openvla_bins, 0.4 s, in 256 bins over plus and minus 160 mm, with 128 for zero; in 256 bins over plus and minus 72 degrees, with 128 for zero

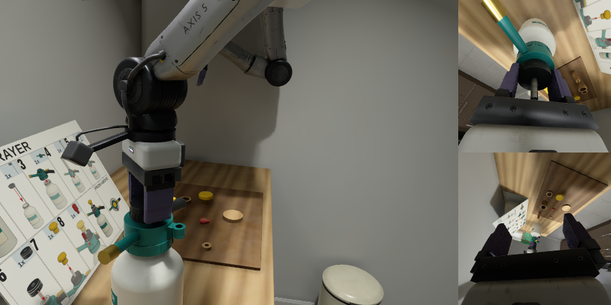R -148 -260 1084, -23 97 -12, 89 26 38, 94. L -118 76 473, -8 96 28, -57 -28 77, 52. Base. Camera 450, 8 -95 -29

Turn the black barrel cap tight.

128 128 128 128 128 128 255 128 128 128 128 128 129 185 128 128 128
